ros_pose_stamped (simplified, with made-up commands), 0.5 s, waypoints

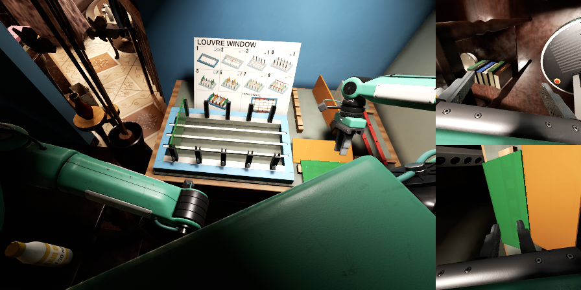R 308 -580 108, -50 28 -82, 72 -39 -58, 28. L 298 65 90, 16 46 -87, -66 -61 -44, 110. Base. Head -24 56. Camera 120 -32 712, 52 -22 -83, -40 -92 0
right_pose: {position: {x: 0.3077, y: -0.5804, z: 0.1081}, orientation: {x: -0.819, y: -0.489, z: 0.153, w: 0.260}}
right_gripper: {position: 0.0280}
left_pose: {position: {x: 0.2982, y: 0.0648, z: 0.0904}, orientation: {x: -0.898, y: 0.363, z: 0.010, w: 0.250}}
left_gripper: {position: 0.1100}
base: {forward: 0.0000, left: 0.0000, turn_left: 0.000}
head: {pan: -0.411, tilt: 0.969}

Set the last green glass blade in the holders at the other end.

right_pose: {position: {x: 0.3035, y: -0.5784, z: 0.0506}, orientation: {x: -0.818, y: -0.492, z: 0.156, w: 0.255}}
left_pose: {position: {x: 0.2981, y: 0.0649, z: 0.0903}, orientation: {x: -0.898, y: 0.363, z: 0.010, w: 0.250}}
head: {pan: -0.412, tilt: 0.968}
